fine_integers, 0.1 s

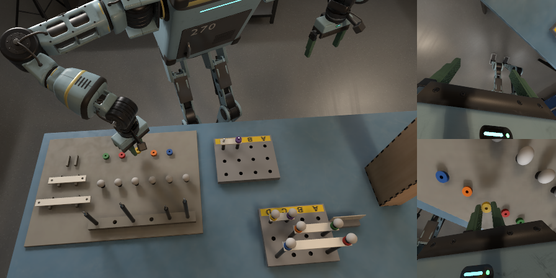R 324 -408 49, 0 0 -100, 41 -91 0, 21. L 331 300 229, 0 0 -100, 0 -100 0, 110. Base. Camera 881 -406 923, -47 23 -85, 44 90 0
32408,-40755,4866,-30701,-6547,21,2084,33139,29962,22901,31410,11,22,11000,0,0,0

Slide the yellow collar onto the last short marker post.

34157,-36669,7213,-30692,-6575,36,0,33160,29974,22880,31407,11,17,11000,-3,19,2
